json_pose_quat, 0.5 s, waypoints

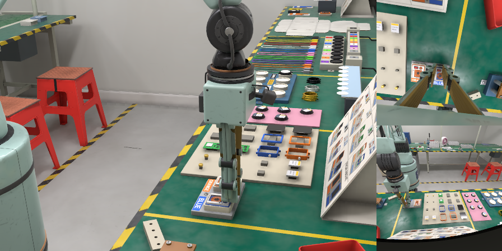R 132 -554 854, 0 0 -100, -100 0 0, 21. Camera -788 -753 1371, 89 28 -37, 28 -96 -4
{"arm": {"position": [0.132, -0.554, 0.854], "rotation": [0.002, -0.706, 0.708, 0.001], "gripper": 0.021}}

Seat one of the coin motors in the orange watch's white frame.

{"arm": {"position": [0.137, -0.551, 0.866], "rotation": [0.002, -0.706, 0.708, 0.000]}}
